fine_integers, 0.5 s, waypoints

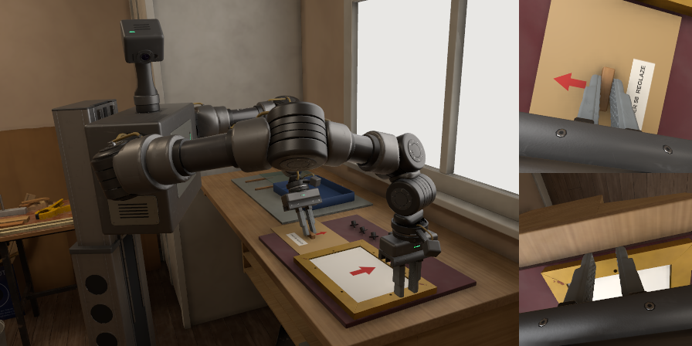R 647 -282 65, 0 0 -100, -90 -43 0, 26. L 464 89 32, 21 -43 -88, -90 -44 0, 13. Base. Camera 414 -1068 556, -7 96 -28, 100 6 -5
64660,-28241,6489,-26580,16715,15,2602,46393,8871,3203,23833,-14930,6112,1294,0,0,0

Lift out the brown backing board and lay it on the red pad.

64394,-28108,6675,-26570,16732,22,2602,46406,8880,3088,23846,-14929,6063,3,3,0,1
